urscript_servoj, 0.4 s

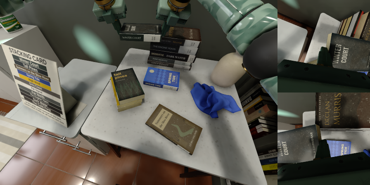R joints 111 -1 -64 39 100 -103 64, 745 -18 964, 35 20 -92, 13 -98 -17, 0. L joints 128 25 -107 62 129 -82 61, 736 174 961, 36 -16 -92, 1 -98 17, 0. Torso joints 165. Base. Head 9 52. Camera 225 11 1189, 61 9 -78, 15 -99 0
servoj([1.9303, -0.0252, -1.1103, 0.6793, 1.7412, -1.7934, 1.1196]) # right
rq_move(255) # right
servoj([2.2256, 0.4322, -1.8643, 1.0748, 2.2454, -1.4242, 1.0628]) # left
rq_move(255) # left
set_torso([0.165])
set_base([0.000, 0.000, 0.0000])
set_head([0.1500, 0.9002])

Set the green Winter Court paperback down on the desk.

servoj([1.9268, -0.0302, -1.1024, 0.6848, 1.7491, -1.7775, 1.1121]) # right
servoj([2.2218, 0.4285, -1.8528, 1.0779, 2.2543, -1.4111, 1.0549]) # left
set_base([-0.009, 0.003, 0.0166])
